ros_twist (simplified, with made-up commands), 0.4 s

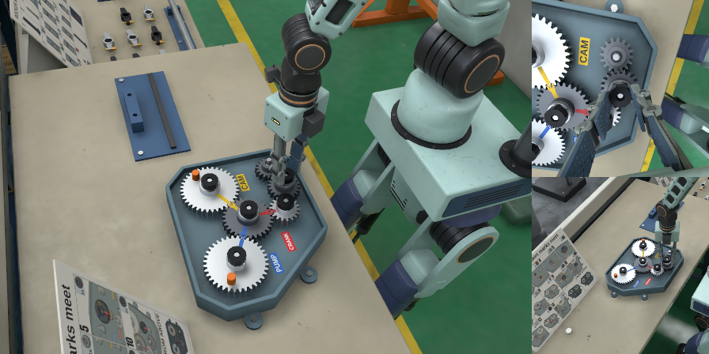R 298 -32 101, 0 -1 -100, -91 -42 0, 31. Base. Camera 605 551 828, -27 -60 -75, -94 34 7

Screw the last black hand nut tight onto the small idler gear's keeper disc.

twist: {linear: {x: 0.000, y: 0.000, z: 0.000}, angular: {x: 0.00, y: 0.00, z: 0.00}}
gripper: {position: 0.045}
cmd_vel: {linear: {x: 0.000, y: 0.000}, angular: {z: 0.000}}
